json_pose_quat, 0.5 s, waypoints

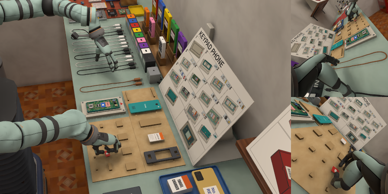R 521 -381 15, 2 0 -100, 100 -3 2, 10, tips 15 23 91, 15 54 92, 5 36 62. L 583 36 70, 0 0 -100, -57 82 0, 81, tips 13 10 103, 18 -89 104, 3 -90 105. Base. Camera 431 -1106 922, 21 71 -67, 97 -25 4
{"right": {"position": [0.521, -0.381, 0.015], "rotation": [0.006, 0.718, 0.696, 0.007], "gripper": 0.010, "thumb": [0.015, 0.023, 0.091], "index": [0.015, 0.054, 0.092], "middle": [0.005, 0.036, 0.062]}, "left": {"position": [0.583, 0.036, 0.070], "rotation": [0.001, -0.298, 0.955, 0.000], "gripper": 0.081, "thumb": [0.013, 0.010, 0.103], "index": [0.018, -0.089, 0.104], "middle": [0.003, -0.090, 0.105]}, "base": [0.000, 0.000, 0.000]}

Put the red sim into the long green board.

{"right": {"position": [0.520, -0.385, 0.030], "gripper": 0.009, "thumb": [0.015, 0.024, 0.090]}, "left": {"position": [0.582, 0.036, 0.070]}}
